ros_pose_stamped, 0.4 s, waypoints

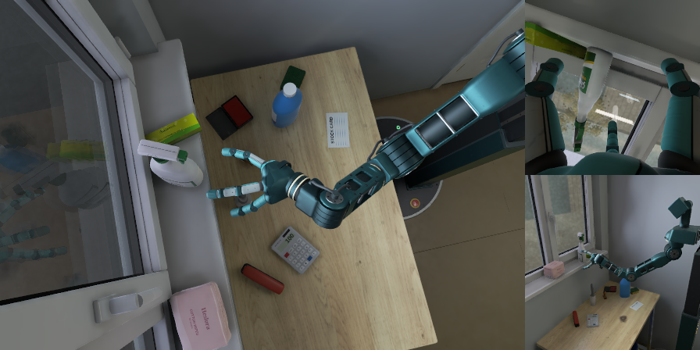R 752 146 472, 96 -10 -27, 15 97 18, 148, tips 0 -85 152, 73 42 153, -73 42 153. Camera 698 298 1392, -3 -18 -98, -99 15 1
pose: {position: {x: 0.7517, y: 0.1455, z: 0.4719}, orientation: {x: 0.117, y: 0.788, z: 0.025, w: 0.604}}
gripper: {position: 0.1478}
thumb: {thumb_x: 0.0000, thumb_y: -0.0848, thumb_z: 0.1524}
index: {index_x: 0.0731, index_y: 0.0422, index_z: 0.1527}
middle: {middle_x: -0.0727, middle_y: 0.0420, middle_z: 0.1526}

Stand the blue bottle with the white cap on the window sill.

pose: {position: {x: 0.6474, y: 0.2143, z: 0.3603}, orientation: {x: 0.298, y: 0.736, z: 0.166, w: 0.585}}
thumb: {thumb_x: 0.0000, thumb_y: -0.0847, thumb_z: 0.1524}
index: {index_x: 0.0737, index_y: 0.0420, index_z: 0.1526}
middle: {middle_x: -0.0724, middle_y: 0.0424, middle_z: 0.1526}
